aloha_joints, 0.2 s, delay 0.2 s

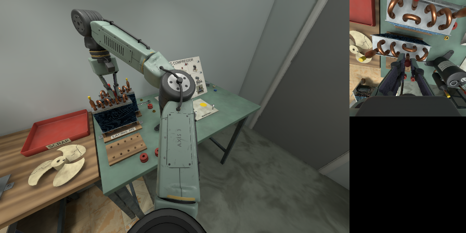R joints 17 116 -75 65 109 -114 21, 754 187 233, -1 0 -100, 56 -83 -1, 13. Torso joints 592. Base. Head -9 39. Camera 241 -13 483, 77 -12 -63, -15 -99 0
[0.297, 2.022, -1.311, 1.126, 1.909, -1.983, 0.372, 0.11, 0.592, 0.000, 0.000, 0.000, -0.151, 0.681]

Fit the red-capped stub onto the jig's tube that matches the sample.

[0.299, 2.021, -1.309, 1.129, 1.908, -1.982, 0.374, 0.23, 0.592, 0.000, 0.000, 0.000, -0.151, 0.681]
